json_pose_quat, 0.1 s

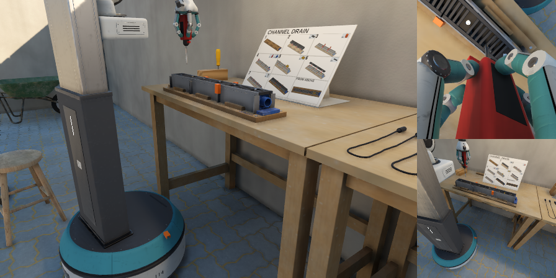R 374 -96 1125, -2 1 -100, 40 92 0, 38, tips 0 -25 145, 27 -9 146, 17 23 147, -17 21 145, -27 -8 146. Base. Camera -493 -1157 1100, 65 68 -34, 72 -69 -1
{"arm": {"position": [0.374, -0.096, 1.125], "rotation": [0.010, -0.203, -0.979, -0.001], "gripper": 0.038, "thumb": [0.000, -0.025, 0.145], "index": [0.027, -0.009, 0.146], "middle": [0.017, 0.023, 0.147], "ring": [-0.017, 0.021, 0.145], "little": [-0.027, -0.008, 0.146]}, "base": [0.000, 0.000, 0.000]}

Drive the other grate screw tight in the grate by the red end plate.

{"arm": {"position": [0.367, -0.133, 1.110], "rotation": [0.007, -0.250, -0.968, 0.001], "gripper": 0.023, "thumb": [0.001, -0.004, 0.134], "index": [-0.003, -0.001, 0.127], "middle": [-0.003, -0.004, 0.126], "ring": [0.008, 0.013, 0.133], "little": [0.001, -0.010, 0.132]}}
